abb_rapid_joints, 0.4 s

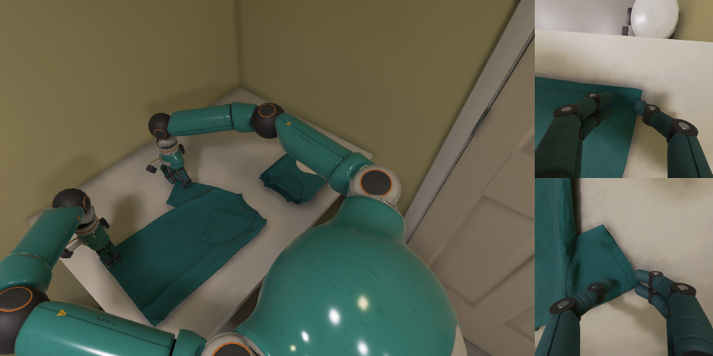R joints 120 37 -91 53 103 -82 41, 656 -96 809, -1 -1 -100, 100 0 -1, 29, tips 0 -23 145, 12 22 146, -12 22 146. L joints 125 60 -105 82 -72 71 44, 599 207 809, 1 0 -100, 100 0 1, 28, tips 0 23 145, 12 -22 147, -12 -22 147. Torso joints 360. Base. Camera -24 282 1646, 42 -51 -75, -77 -64 1
T_ROB_R: MoveAbsJ [119.7,36.7,-90.7,52.6,103.0,-81.8,40.6], vmax, fine, tool0;
T_ROB_R: g_MoveTo 28.6;
T_ROB_R: Set_thumb [0.0,-23.4,145.1];
T_ROB_R: Set_index [11.5,22.2,146.4];
T_ROB_R: Set_middle [-11.5,22.5,146.1];
T_ROB_L: MoveAbsJ [125.4,60.2,-104.7,82.3,-72.3,70.7,43.9], vmax, fine, tool0;
T_ROB_L: g_MoveTo 28.1;
T_ROB_L: Set_thumb [0.0,23.4,145.4];
T_ROB_L: Set_index [11.5,-21.7,147.0];
T_ROB_L: Set_middle [-11.5,-22.1,146.9];
Set_torso [359.8];
Set_base [0.0,0.0,0.0];

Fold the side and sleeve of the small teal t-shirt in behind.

T_ROB_R: MoveAbsJ [118.5,36.6,-90.7,53.0,102.3,-80.7,40.9], vmax, fine, tool0;
T_ROB_R: Set_thumb [0.0,-22.6,145.0];
T_ROB_R: Set_index [11.5,22.4,146.4];
T_ROB_R: Set_middle [-11.5,22.9,146.1];
T_ROB_L: MoveAbsJ [124.2,59.9,-104.9,82.3,-73.0,69.3,44.0], vmax, fine, tool0;
T_ROB_L: Set_thumb [0.0,22.7,145.6];
T_ROB_L: Set_index [11.5,-21.5,147.1];
T_ROB_L: Set_middle [-11.5,-22.3,146.9];
